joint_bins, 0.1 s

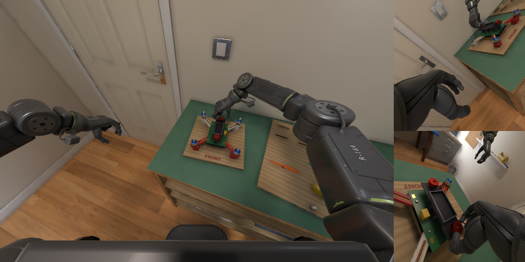R joints 83 25 -94 51 127 -73 -83, 602 -117 95, 0 0 -100, -18 98 0, 13, tips 14 21 90, 14 57 92, 6 37 62, -8 34 55, -18 33 50. L joints 120 92 -121 126 85 -53 7, 429 317 172, 0 0 -100, -87 50 0, 32, tips 13 -17 104, 20 -62 105, 5 -62 105, -8 -34 55, -18 -32 50. Torso joints 756. Base. Head 0 50. Camera 131 2 562, 64 0 -77, 0 -100 0

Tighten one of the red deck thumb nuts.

128 128 128 128 128 129 129 33 128 127 128 128 128 128 128 128 128 128 128 128 128 128 128 128 128 128 128 128 128 128 103 128 128 128 128 128 128 128 128 128 128 128 128 128 128 128 128 128 128 128 128 128
